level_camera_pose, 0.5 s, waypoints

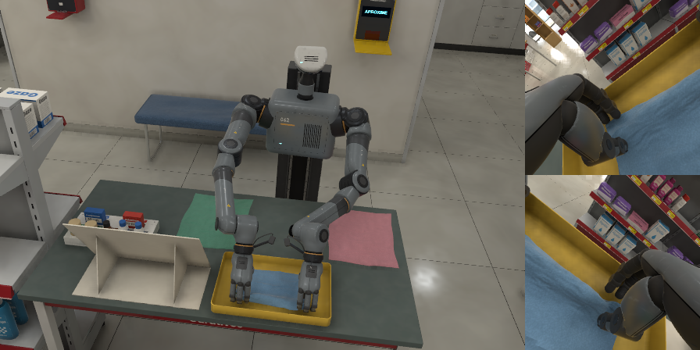R -5 1167 1073, 0 100 0, -11 0 -99, 32, tips 16 23 123, 26 71 125, 6 73 124, -15 75 122. L 182 1168 1050, -1 100 0, 11 0 99, 32, tips 17 -23 123, 26 -70 126, 6 -73 124, -15 -73 122. Base. Camera 1200, 2 55 84, 100 -4 0
R499792518500600500489500401032t500500500i500500500m500500500r500500500 L546792513499600500511500599032t500500500i500500500m500500500r500500500 B500500500

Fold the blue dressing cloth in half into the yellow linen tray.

R499791518500600500489500401047t501491500i500507499m500506500r499504499 L545792513499600500511500599047t500507500i501491498m500494500r500496500
